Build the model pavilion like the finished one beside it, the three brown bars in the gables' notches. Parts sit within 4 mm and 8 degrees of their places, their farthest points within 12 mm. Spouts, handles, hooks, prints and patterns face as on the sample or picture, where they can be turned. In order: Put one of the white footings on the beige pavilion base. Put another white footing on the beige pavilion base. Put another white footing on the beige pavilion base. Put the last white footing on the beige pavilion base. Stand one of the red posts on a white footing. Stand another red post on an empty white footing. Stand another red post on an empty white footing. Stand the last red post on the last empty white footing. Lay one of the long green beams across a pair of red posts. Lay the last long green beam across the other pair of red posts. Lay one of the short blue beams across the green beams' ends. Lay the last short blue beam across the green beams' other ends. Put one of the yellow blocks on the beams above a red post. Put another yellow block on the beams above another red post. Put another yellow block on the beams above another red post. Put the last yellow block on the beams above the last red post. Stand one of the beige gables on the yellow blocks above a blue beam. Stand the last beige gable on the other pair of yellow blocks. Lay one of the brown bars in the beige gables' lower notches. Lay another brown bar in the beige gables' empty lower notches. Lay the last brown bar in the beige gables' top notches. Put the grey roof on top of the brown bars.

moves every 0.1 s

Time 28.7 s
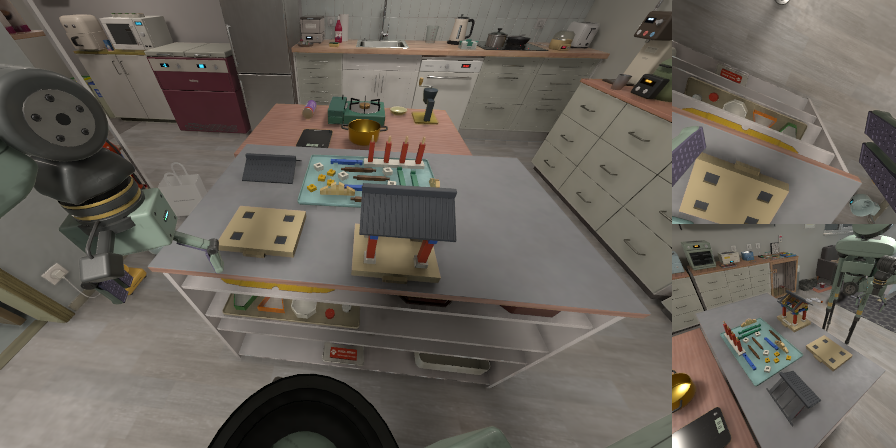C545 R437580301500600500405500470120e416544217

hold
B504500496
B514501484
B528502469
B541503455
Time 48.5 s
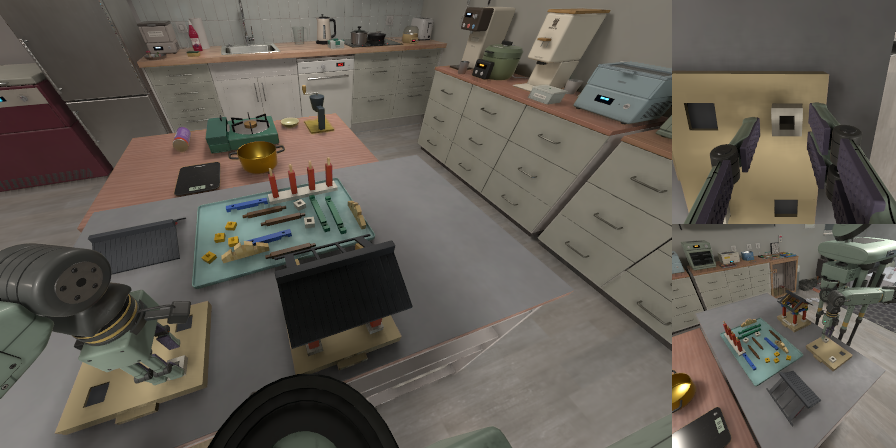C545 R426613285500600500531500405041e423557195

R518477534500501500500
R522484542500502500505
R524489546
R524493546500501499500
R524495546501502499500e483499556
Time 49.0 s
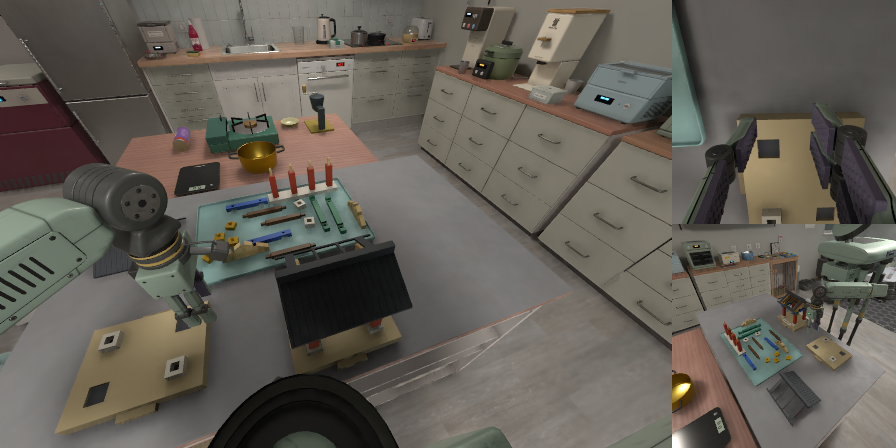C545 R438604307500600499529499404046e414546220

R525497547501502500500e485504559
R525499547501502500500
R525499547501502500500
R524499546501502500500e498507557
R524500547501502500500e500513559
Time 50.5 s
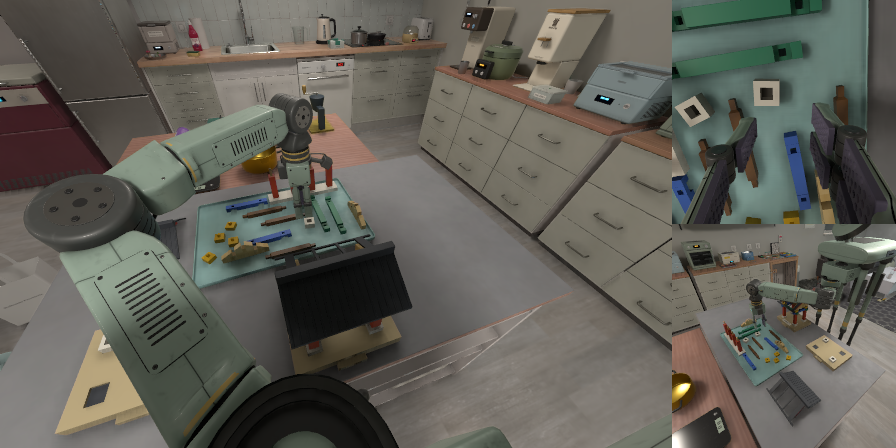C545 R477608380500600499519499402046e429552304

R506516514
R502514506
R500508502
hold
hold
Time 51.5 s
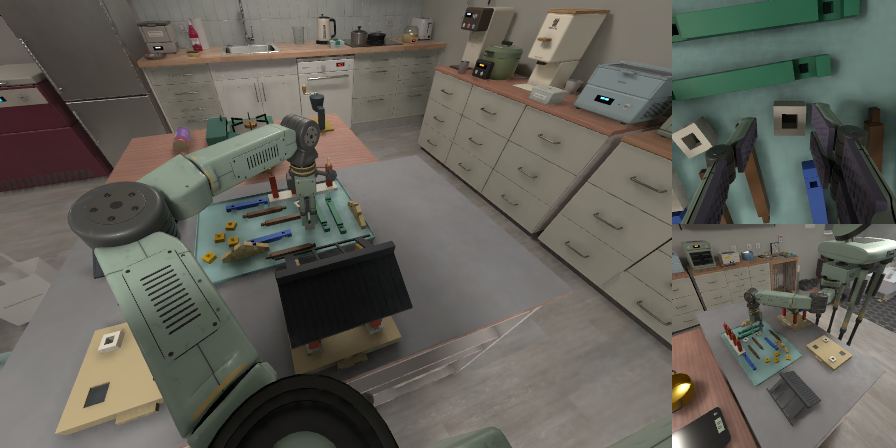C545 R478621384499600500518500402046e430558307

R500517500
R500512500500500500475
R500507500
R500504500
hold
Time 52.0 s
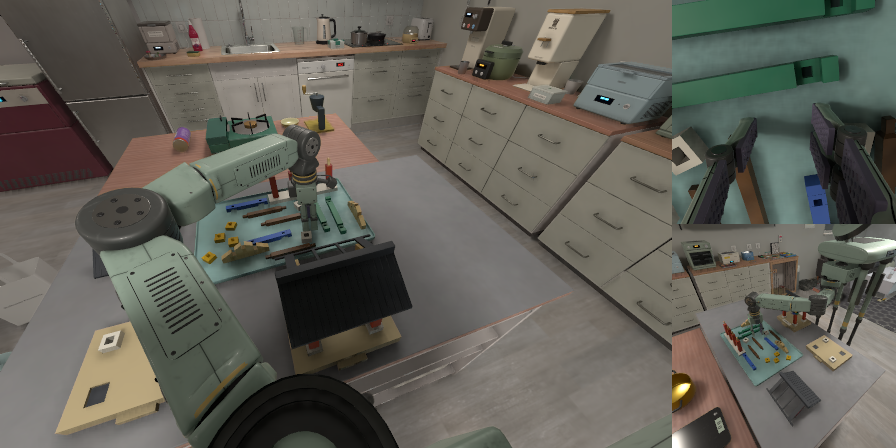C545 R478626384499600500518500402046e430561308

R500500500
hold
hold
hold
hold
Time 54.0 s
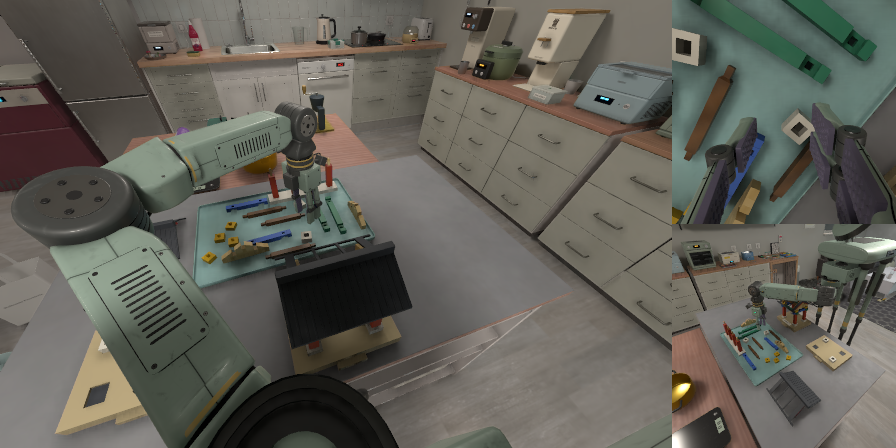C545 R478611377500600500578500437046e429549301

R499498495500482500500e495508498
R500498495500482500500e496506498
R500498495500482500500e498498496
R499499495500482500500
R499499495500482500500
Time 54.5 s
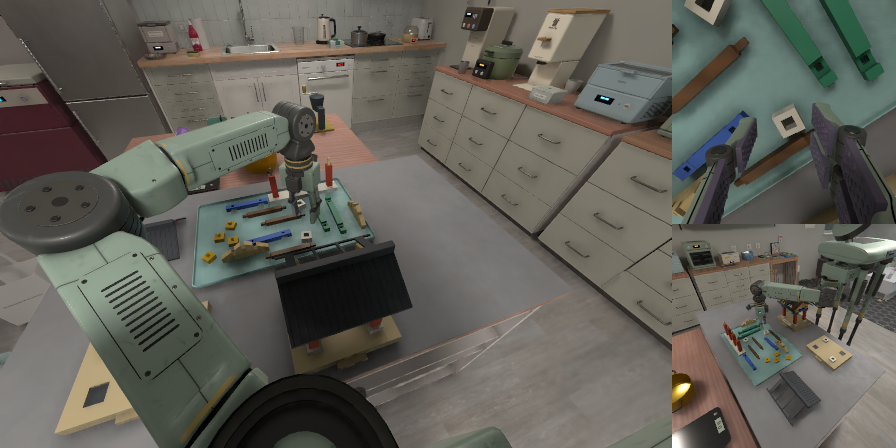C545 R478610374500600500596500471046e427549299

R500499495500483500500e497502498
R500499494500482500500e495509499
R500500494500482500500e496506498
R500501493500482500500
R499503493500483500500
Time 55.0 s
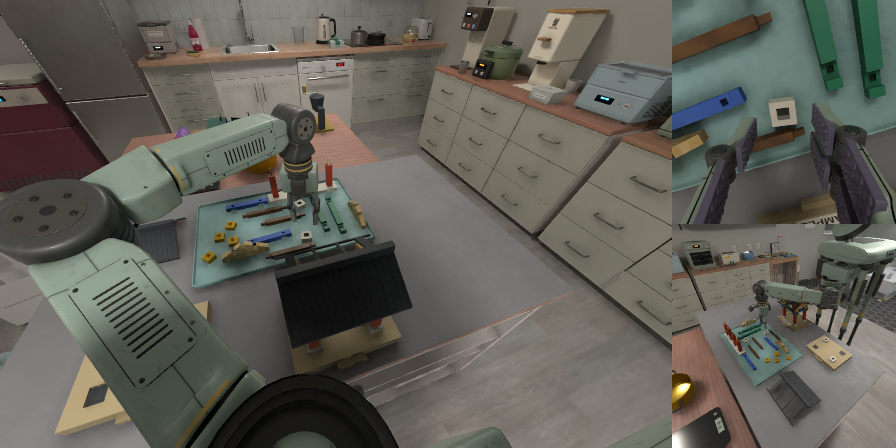C545 R478610371500600500600500501046e425550297

R499508494500487500500
R500512495500492500500
R500509497499496500500
hold
hold
hold
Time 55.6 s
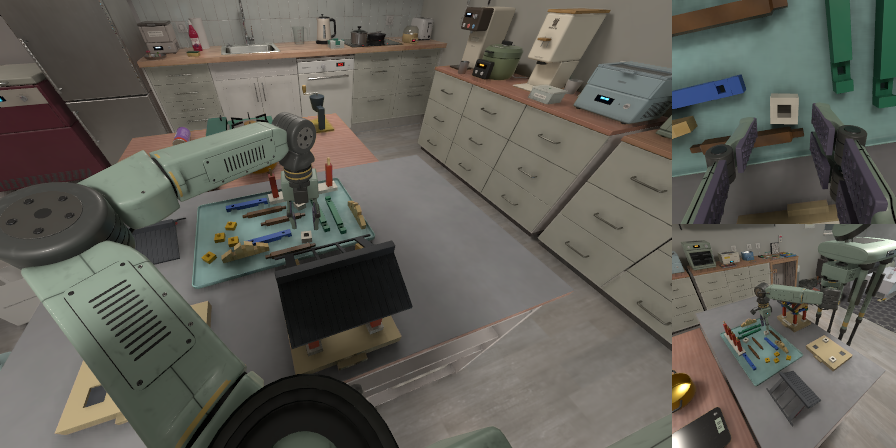C545 R477614369500600500599500516046e424550296

R500508500
R500516500
R500521501
R500521500
R500517500
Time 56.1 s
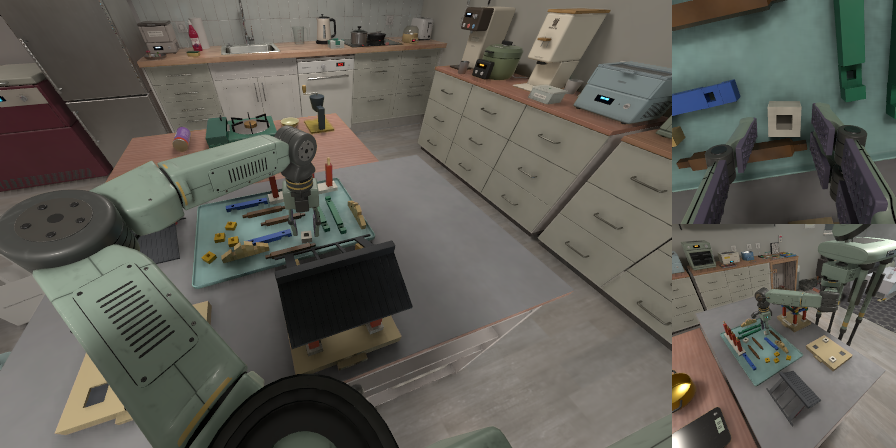C545 R477622369500600499599500515046e423554297

R500512500501500500475
R500508500
R500504500
hold
hold
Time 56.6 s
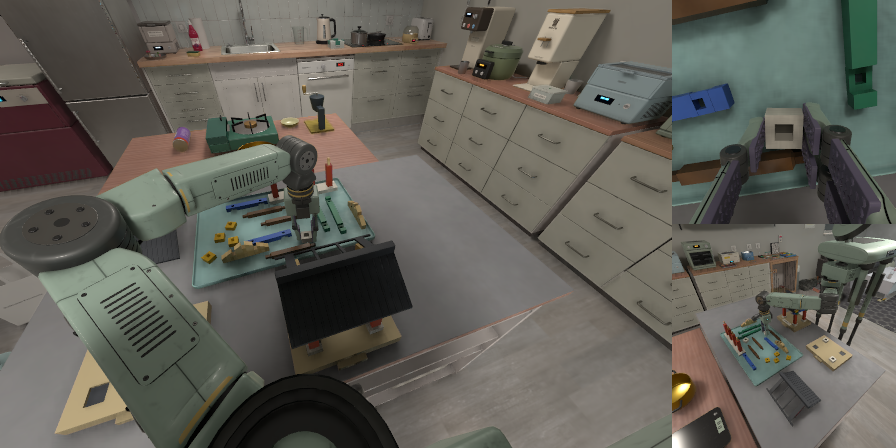C545 R477625369500600500599500515030e423556297

hold
hold
hold
R500488499
R498476498
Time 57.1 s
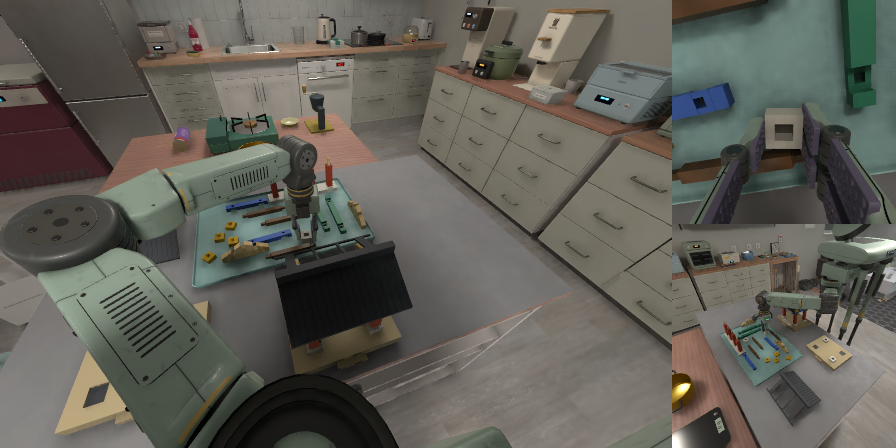C545 R477624369500600500599500515030e423555297

R491469490
R482468481500499500500
R473474471500498500500
R466482463499498500500
R463489459499497500500
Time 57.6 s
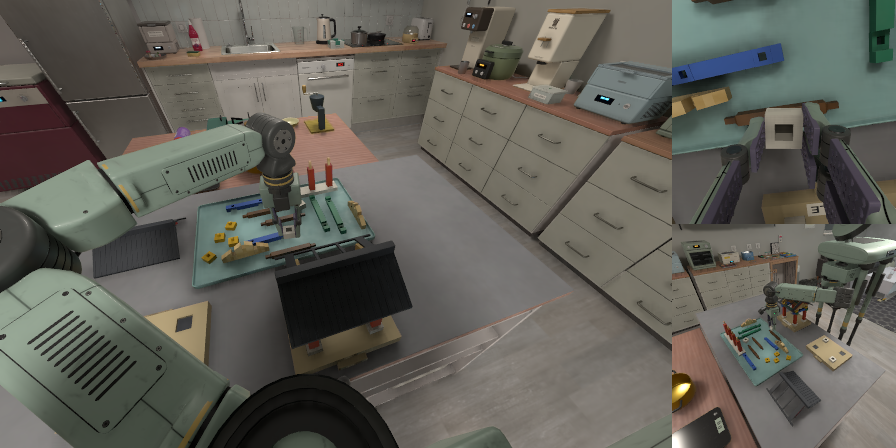C545 R466609357500600501598500518030e416547281

R462493458499497500500
R462497459499497500500
R462499459499496500500
R462500459499496500500e491508447
R461501458499496500500
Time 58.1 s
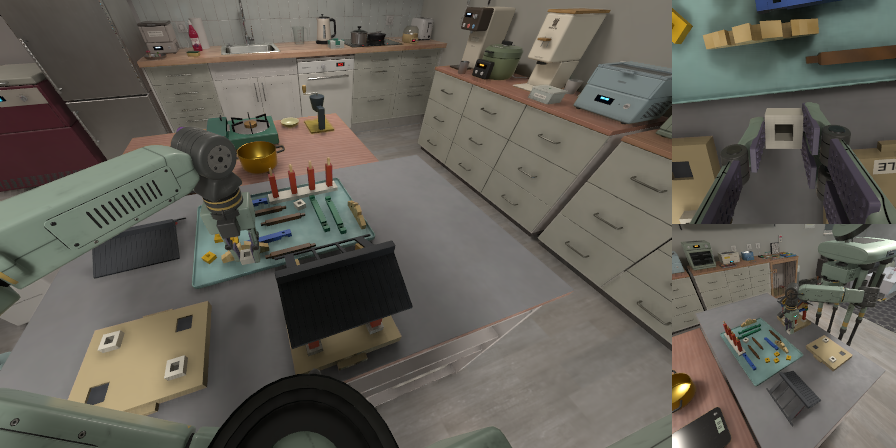C545 R446607334500600501597500524030e409548251

R461503458499497500500
R462505458499497500500
R464506461500497500500
R465508462500497500500
R471511468
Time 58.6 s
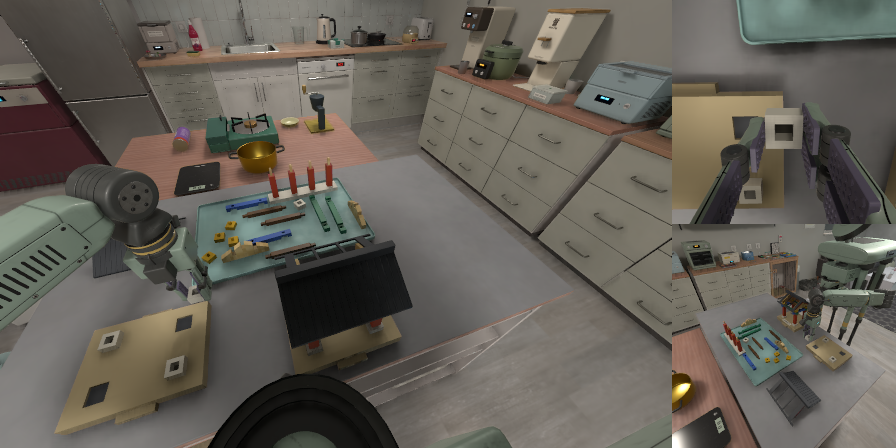C545 R425610312500600501595499530030e410554222

R477514475499499501500
R486517485
R493517493
R498510498
hold
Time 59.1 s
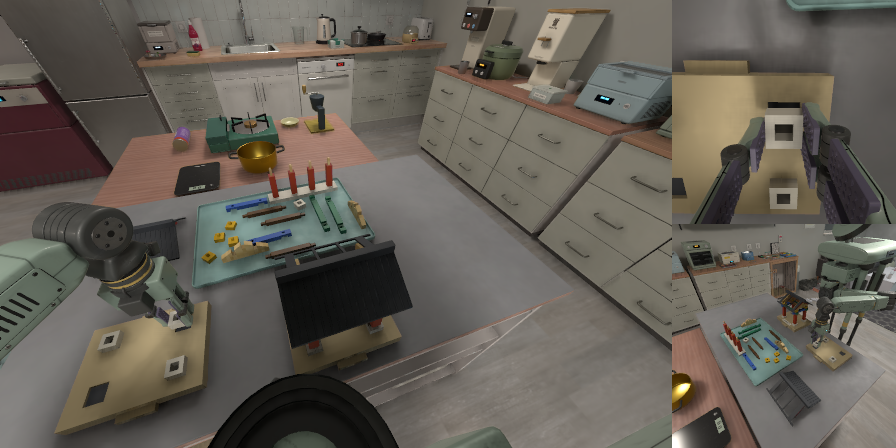C545 R418617304499600500595500531030e412559214

R500500500
hold
hold
R500502501
R500504501501500500500
R500505500
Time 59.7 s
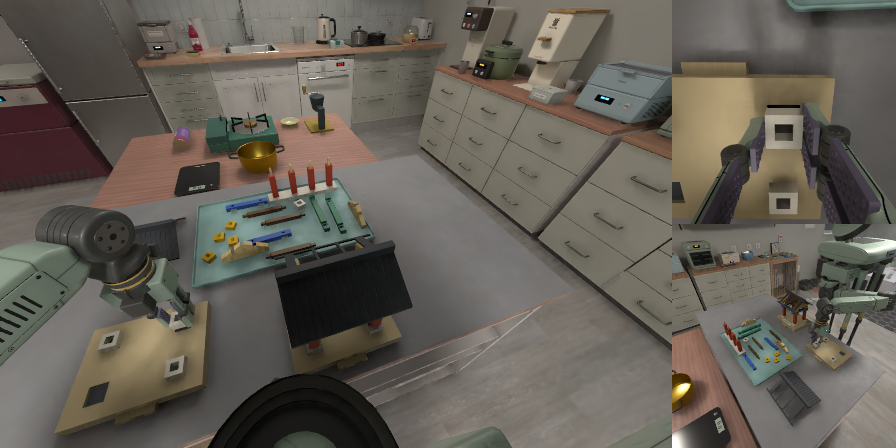C545 R418619304499600501595500531030e412560214

R500505499
R500505500
R500505500
R500505500
R500505500
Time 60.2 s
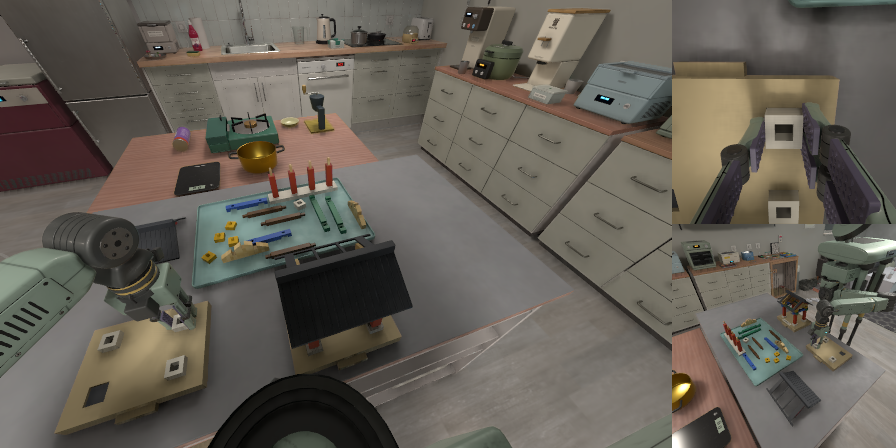C545 R418621304499600501595500531030e412561213

hold
hold
R500501500500500500511
hold
hold
hold
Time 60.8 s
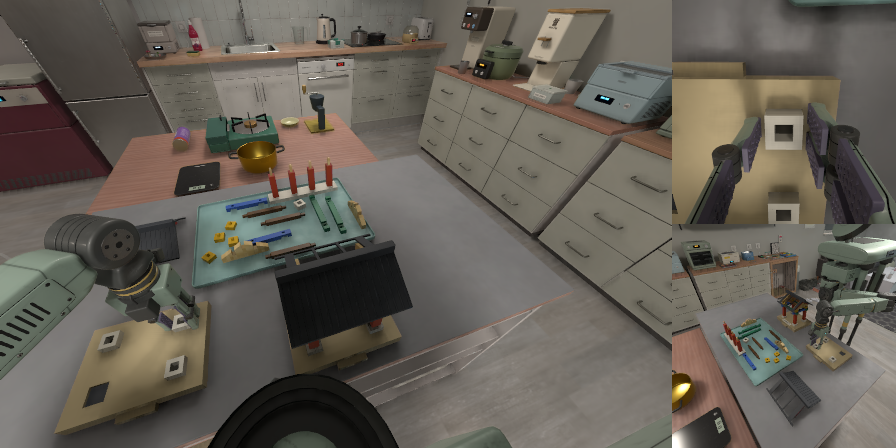C545 R418622304499600501595500531041e411561213

R500498500
R500488501
R501477502
R505470510500502500500
R510468521500504500500
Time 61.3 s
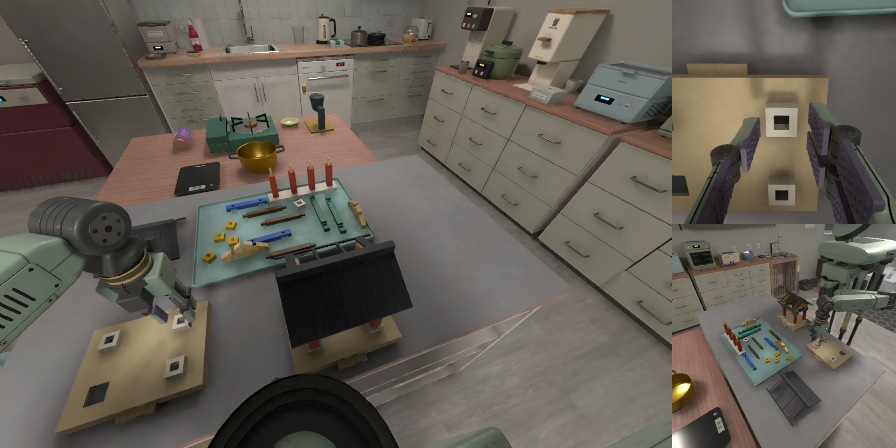C545 R419613306499600501596500530041e412557216

R517474534500508500500
R522481542500512500500
R524487547500515500500
R524490548500517500500
R524493548500518500500
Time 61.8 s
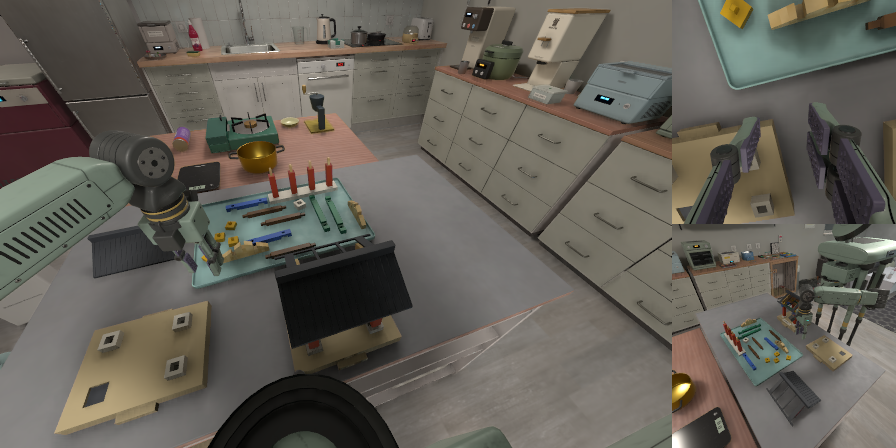C545 R431603329500600501600500507041e408551241

R524495547500518500500
R522496544500518500500
R522497545501519500500
R522498544501519500500
R521498542500518500500
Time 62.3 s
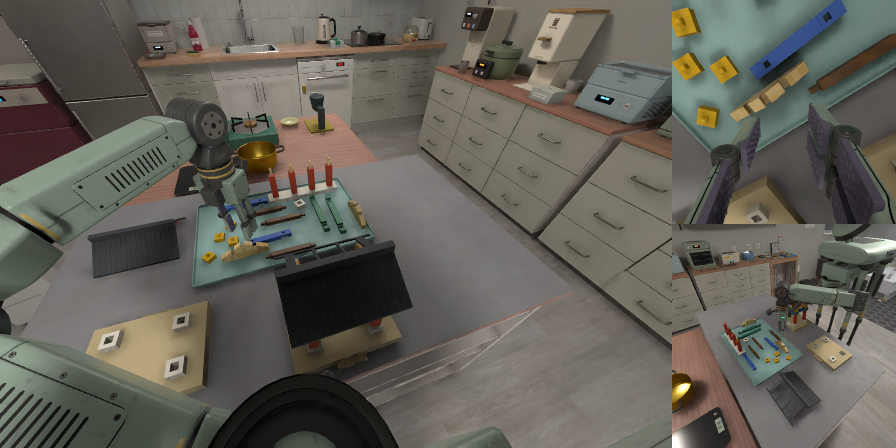C545 R442601351500600500597500475041e411551269

R522499543500519500500
R522501544501518500500
R522501545501518500500
R522502546501518501500
R524504548501518501500
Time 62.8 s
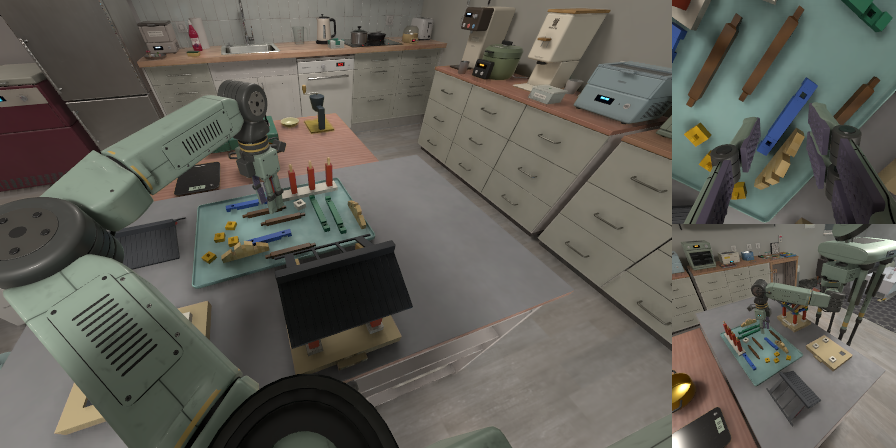C545 R455601378500600499581499441041e422553295

R524506549501517500500
R523508547501515500500
R521511544501513500500
R517516536501508501500
R511520526501504501500
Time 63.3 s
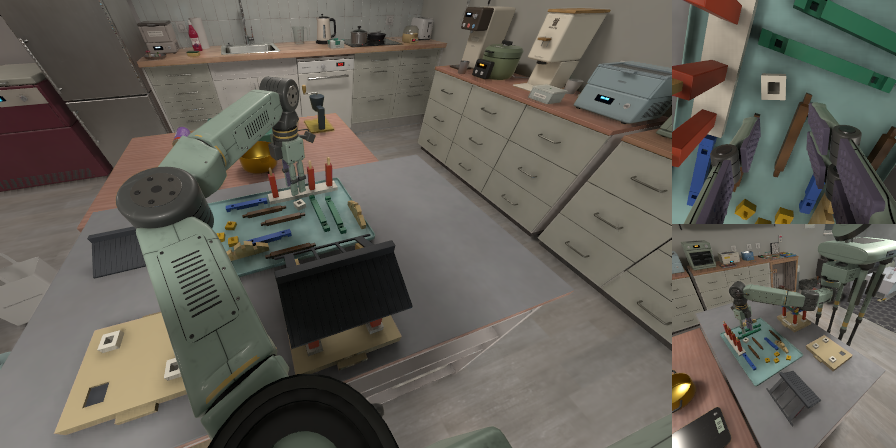C545 R468606401500600499563499422041e441558317

R506521516
R501519506
R500511501
hold
R500500500
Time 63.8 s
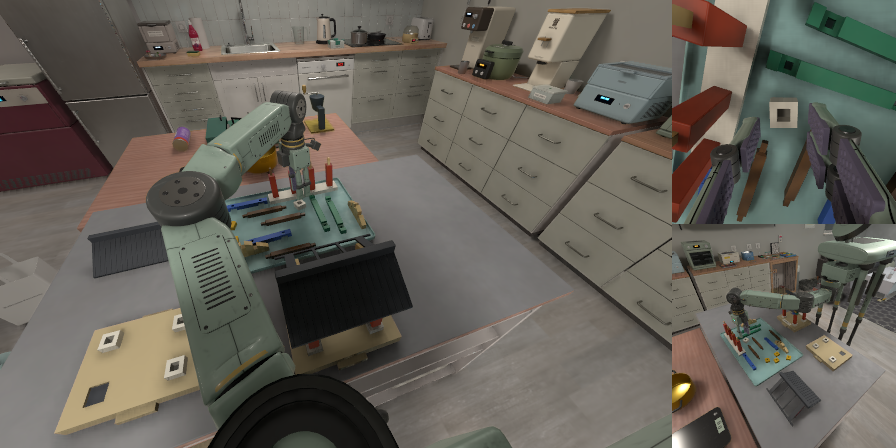C545 R470613406500600500562500421041e444562320

hold
R499502500
R500508500
R500515500
R500521500
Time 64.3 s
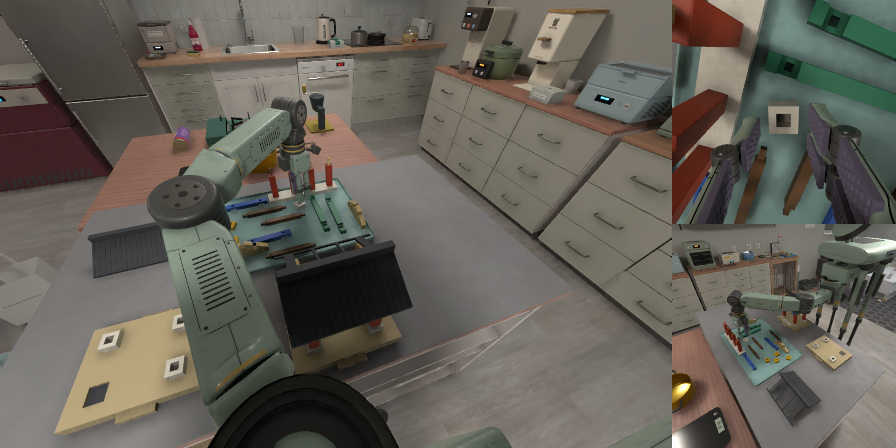C545 R469618406500600500562500421041e443563320

R499521500
R499518500
R500513500501500500481
R500507500
R500503500
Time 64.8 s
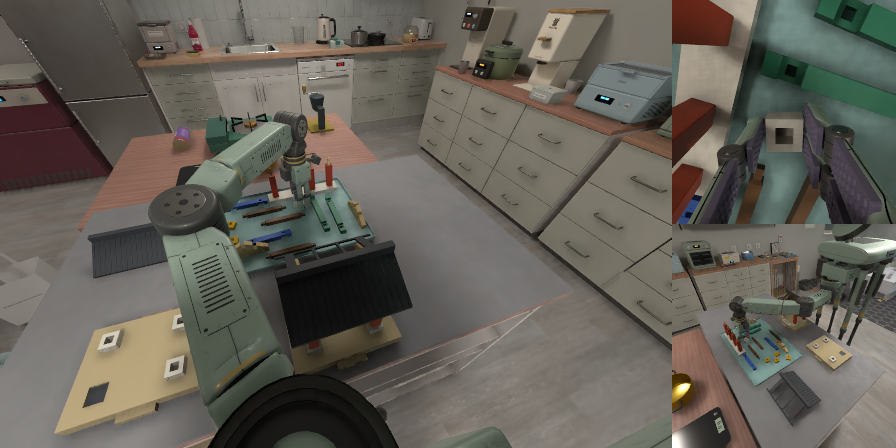C545 R469625406500600501562501421030e442567320

R500501500
hold
hold
R500489499
R498477497500500500490
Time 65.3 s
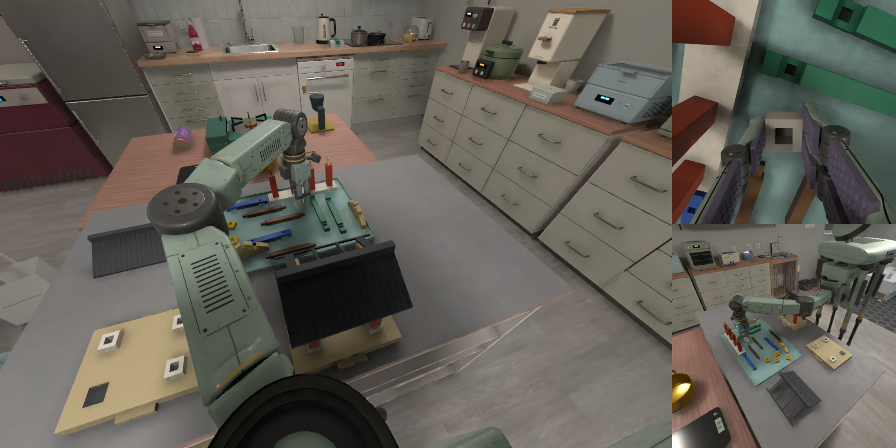C545 R469622405499600501562501421029e442566319

R490469489500499500500
R481469479500498500500
R472475469500496500500
R467482462500494499500
R465488459499493499500
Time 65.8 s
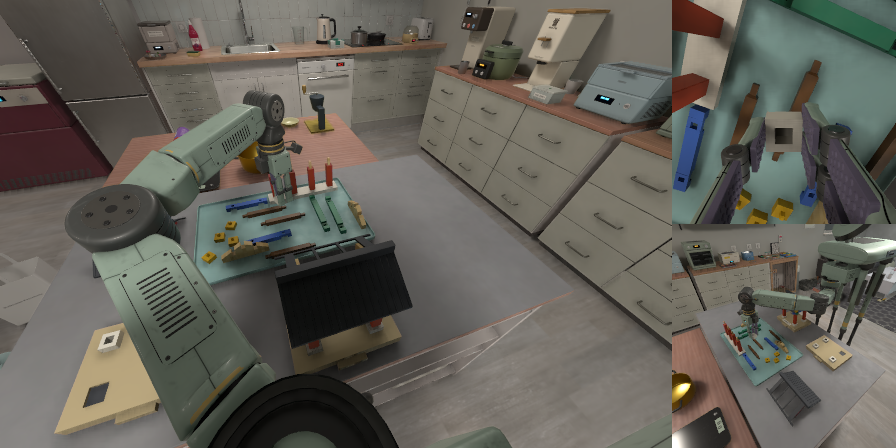C545 R456609390499600502567502426029e430558307

R463490456499492499500
R464493457499491500500
R463494457499491500500e474499457
R463496457499491500500
R462497456499490499500
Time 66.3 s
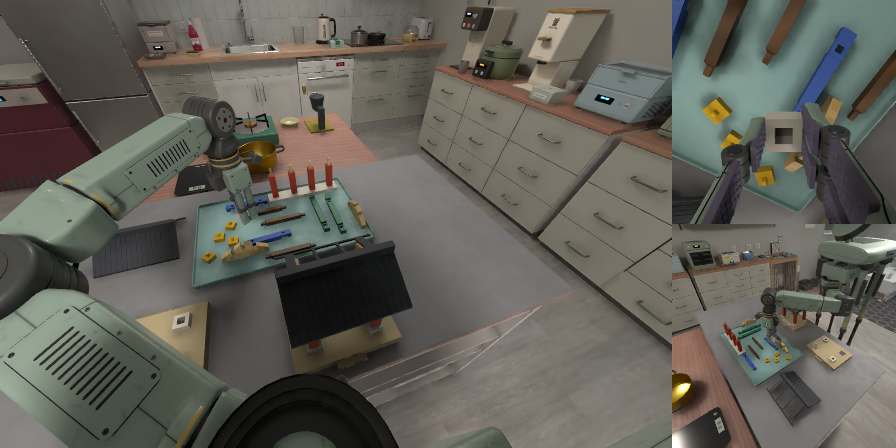C545 R436605367499600501578501438029e414556282

R463497457499489499500
R463497457499489500500
R464498458499490500500
R463498457499489500500
R464498458499489500500
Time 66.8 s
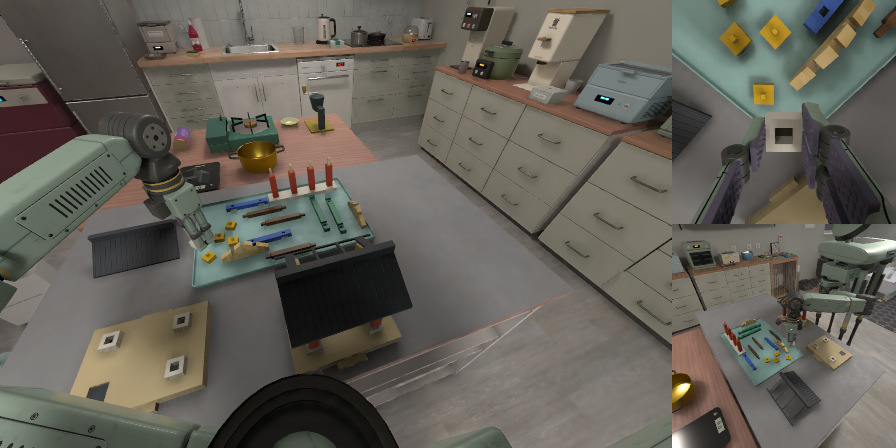C545 R416604343500600501589501455029e407556256

R464499458499489500500
R463500458500489500500
R462500456500489500500
R464500458499489500500
R464500458499489500500
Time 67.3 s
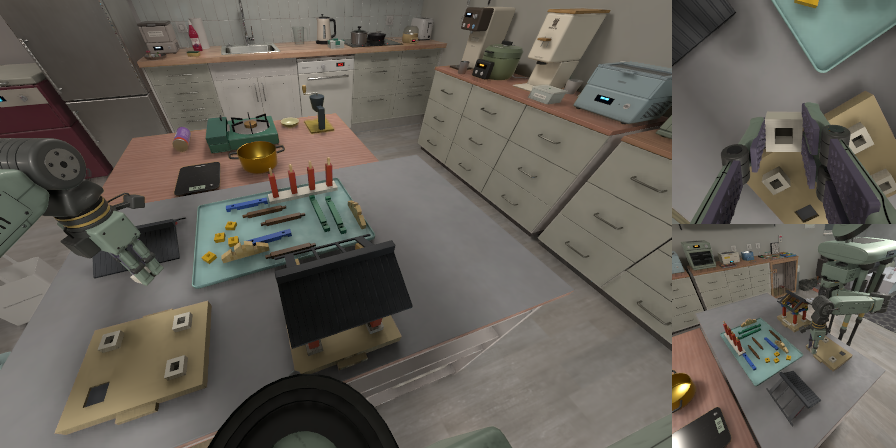C545 R396604320500600500597500475029e407557233

R463500457499488500500
R463500457500488500500
R464501458500489500500
R464502458500490500500
R464502458499490501500
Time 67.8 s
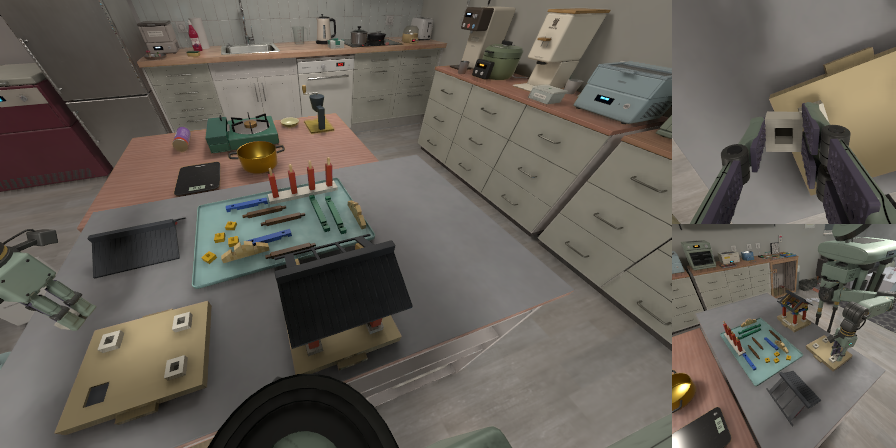C545 R376604296500600501600500496029e411559216

R462502456499489501500
R464502458500490500500
R464502458500490500500
R463502457499491501500
R463502456499491501500
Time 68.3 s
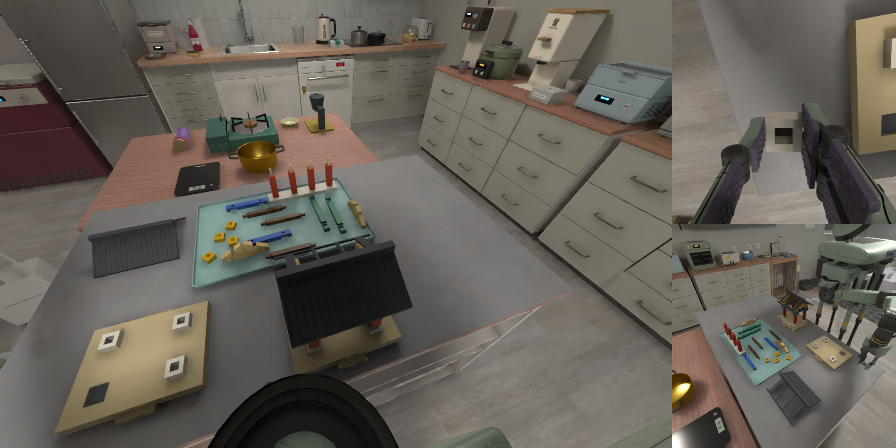C545 R356605273500600500599500514029e415560207

R464503458500491500500
R463504458500492500500
R464505459499493501500
R466506461499494501500
R470507466500496501500
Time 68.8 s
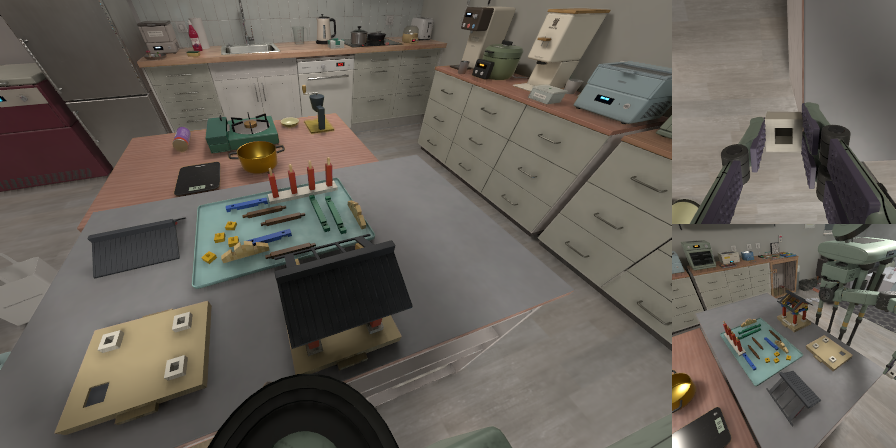C545 R337608250501600500596499528029e414562207

R476508473500498501500
R483510481
R489512488
R494509495
hold
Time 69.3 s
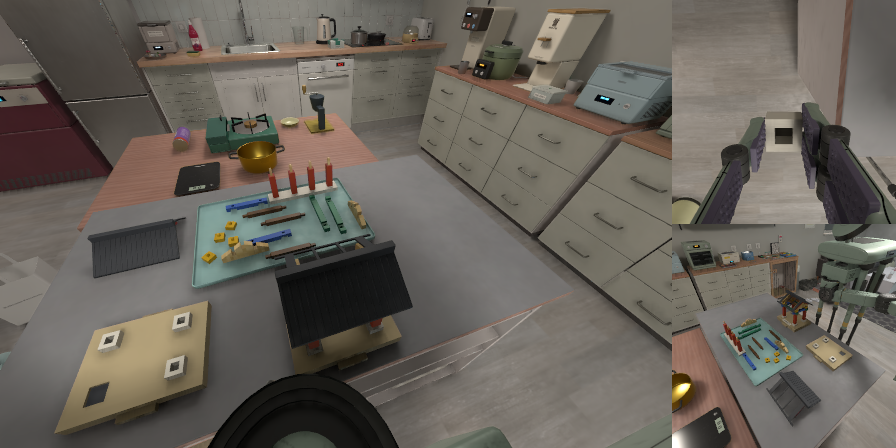C545 R330613242500600500596500529029e413565209

hold
hold
hold
B500497500
B501493500
B502487500
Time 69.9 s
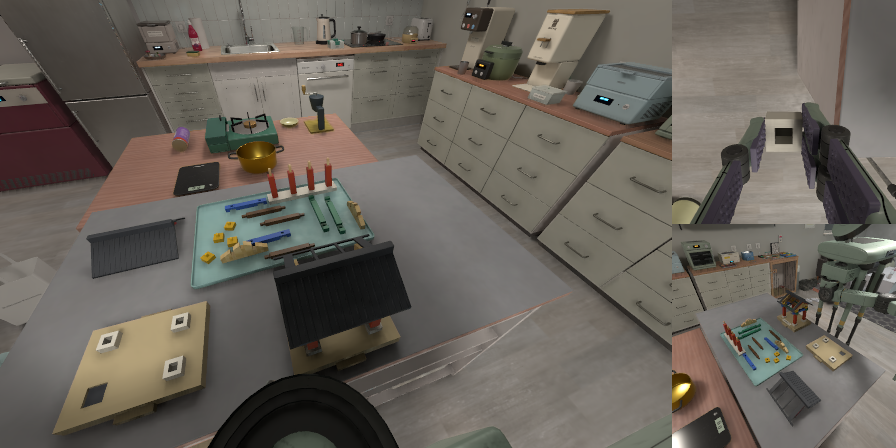C545 R330613242500600500596500529029e414565209

B503482501
B504477501
B505473501
B506468500
B506465500
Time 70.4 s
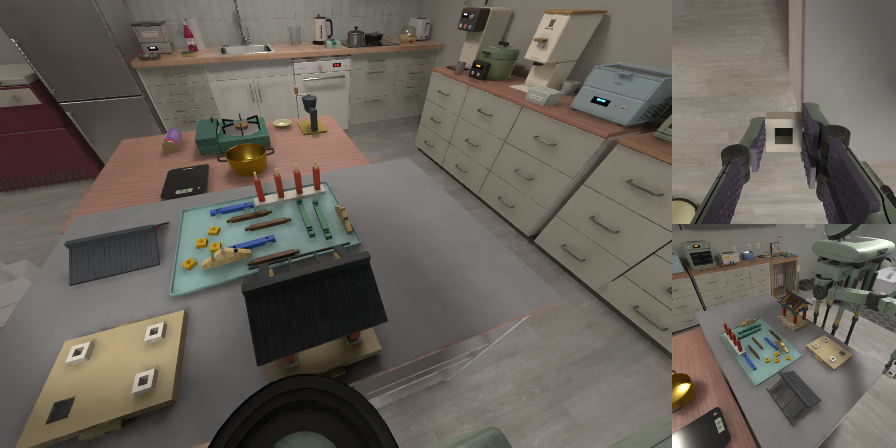C545 R330613242500600500596500529029e413565209

B506463501
B507460502
B507459501
B507457501
B507457501
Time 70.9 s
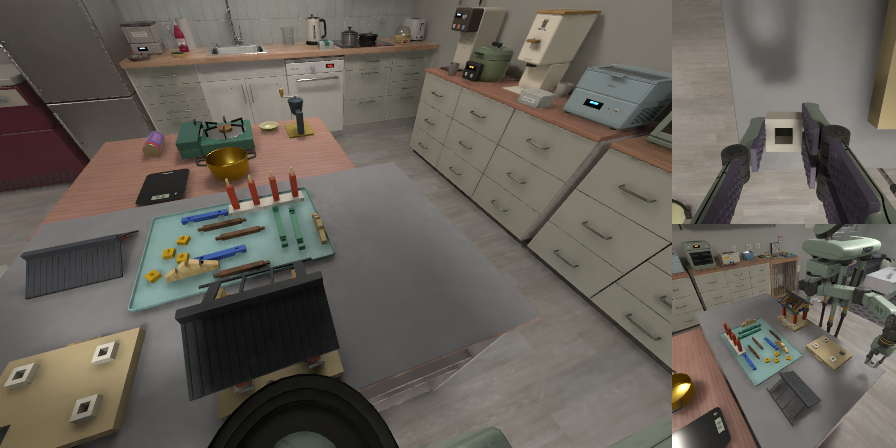C545 R330613242500600500596500529029e415565210

B507458501
B507459501
B507462501
B507463501
B506466501
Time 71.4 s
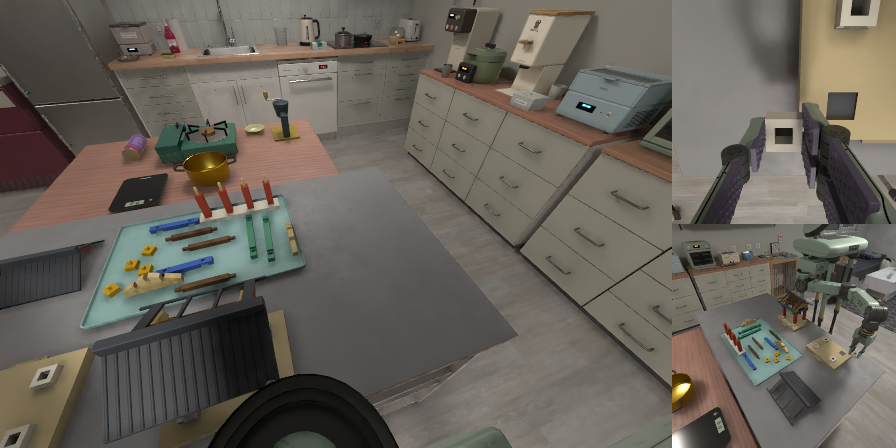C545 R330613242500600500596500529029e413565209

B505470500
B504474500
B503479501
B503484501
B502489500
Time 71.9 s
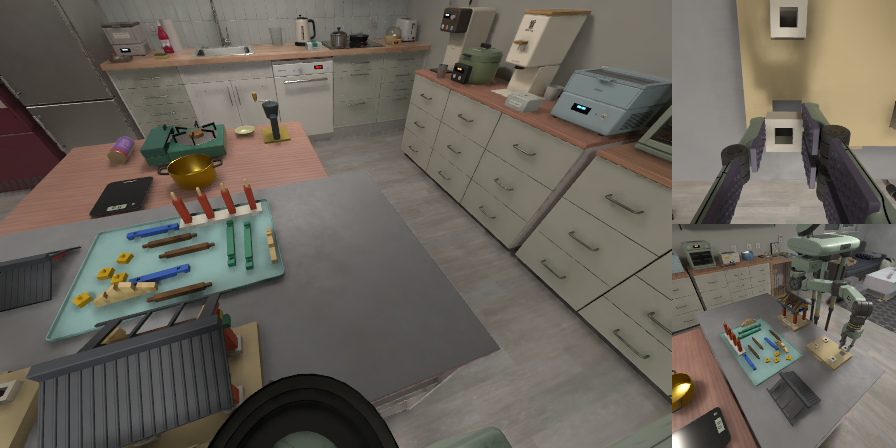C545 R330613242500600500596500529029e413565209

B501494500
hold
hold
hold
hold
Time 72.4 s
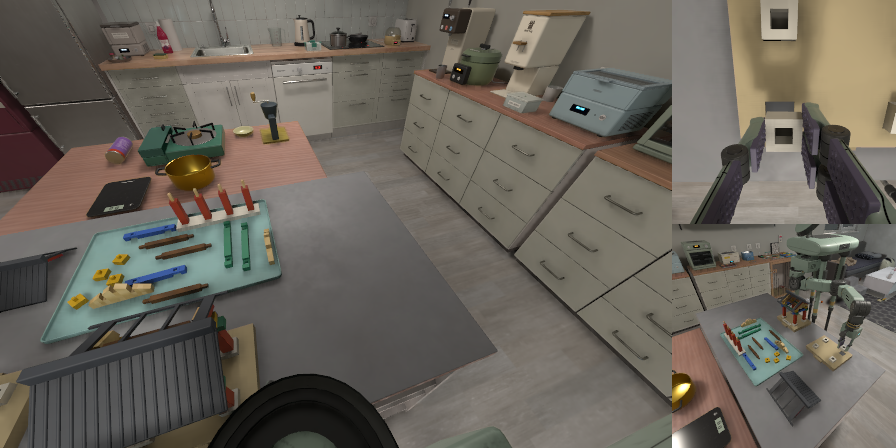C545 R330613242500600500596500529029e413565209

R498505499501500500500
R497510498502500501500
R497511499
R499508499501500500500
R500505500
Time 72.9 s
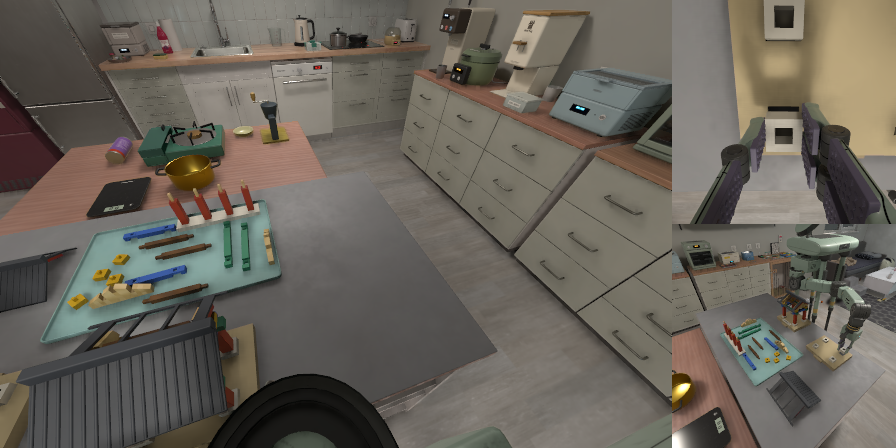C545 R329617242499600502596500529029e413567208

hold
hold
R500500500
R500503500
R500505500
R500505500
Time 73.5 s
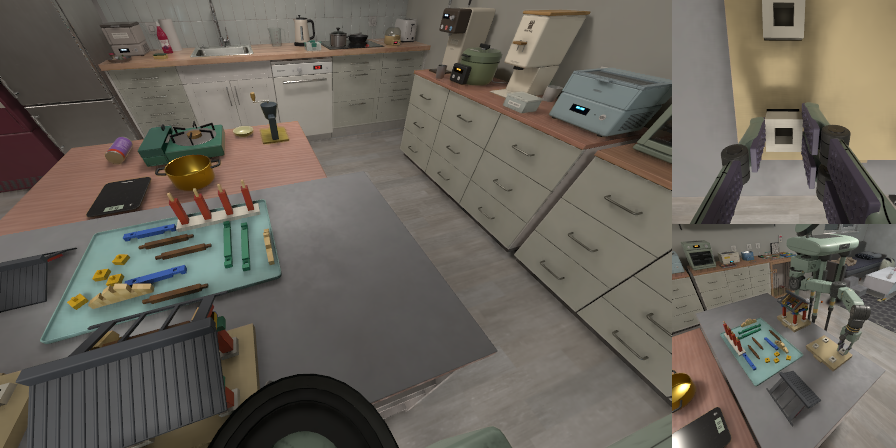C545 R329619242500600503596500529029e413568208

R500504499
R500504499
R500505500
R500505500
R500504500
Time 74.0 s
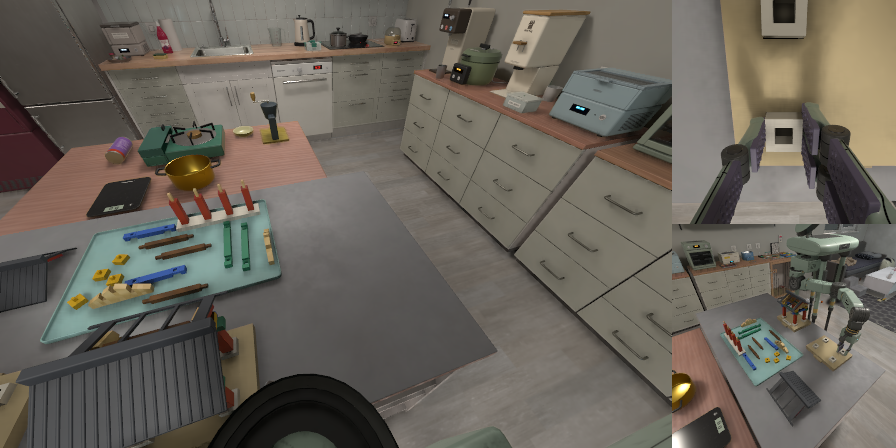C545 R329621242500600502596500529029e413569207

R500502500
hold
hold
R500502500500500500512
hold
R500501500
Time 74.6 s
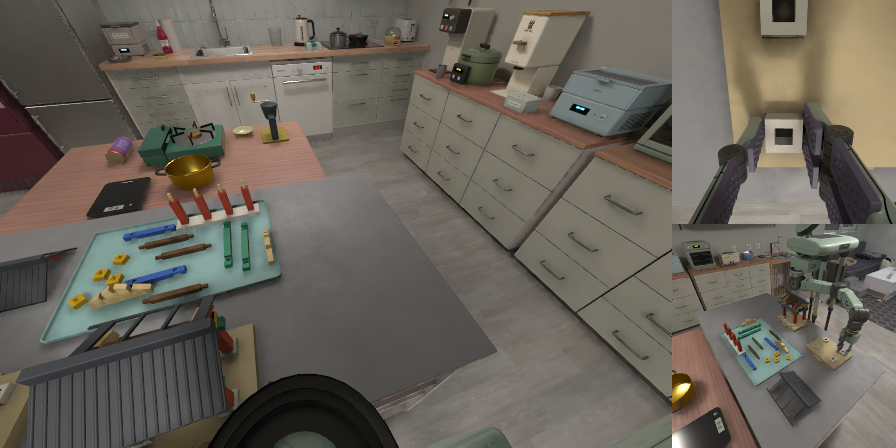C545 R329622242499600502596500529036e413569207

hold
R500494500
R500484500
R502474504
R507467511
